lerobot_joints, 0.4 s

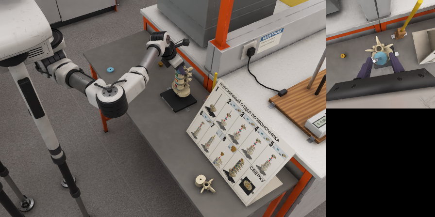R joints 81 96 -87 118 -101 69 42, 740 -158 204, 46 -1 -89, -1 -100 0, 48. Torso joints 623. Base. Camera 80 -1032 1171, 36 55 -75, 84 -54 1
{"j1.pos": 81.0, "j2.pos": 95.6, "j3.pos": -87.2, "j4.pos": 118.4, "j5.pos": -101.5, "j6.pos": 68.8, "j7.pos": 41.7, "grip.pos": 44, "t1.pos": 622.9, "forward.pos": 0.0, "left.pos": 0.0, "turn_left.pos": 0.0}

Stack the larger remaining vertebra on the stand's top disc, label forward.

{"j1.pos": 84.3, "j2.pos": 97.0, "j3.pos": -84.5, "j4.pos": 122.1, "j5.pos": -98.9, "j6.pos": 70.1, "j7.pos": 42.0, "grip.pos": 44, "t1.pos": 623.0, "forward.pos": -0.1, "left.pos": 0.2, "turn_left.pos": 0.0}
